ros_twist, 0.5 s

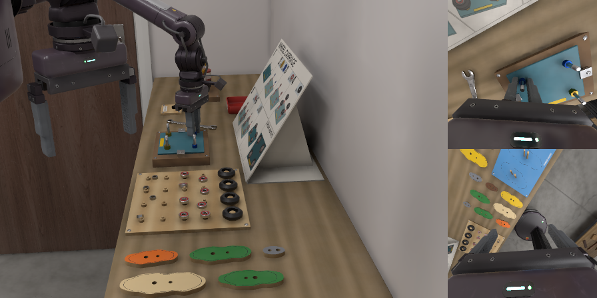R 373 -260 312, 0 0 -100, -74 -68 0, 110. L 431 470 35, 0 0 -100, -39 -92 0, 20. Base. Camera 589 -913 571, -5 92 -39, 100 4 -2

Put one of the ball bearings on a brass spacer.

right_twist: {linear: {x: 0.000, y: 0.001, z: 0.000}, angular: {x: 0.00, y: 0.00, z: 0.00}}
right_gripper: {position: 0.110}
left_twist: {linear: {x: -0.001, y: -0.047, z: 0.103}, angular: {x: 0.00, y: 0.00, z: 0.54}}
left_gripper: {position: 0.029}
cmd_vel: {linear: {x: 0.000, y: 0.000}, angular: {z: 0.000}}
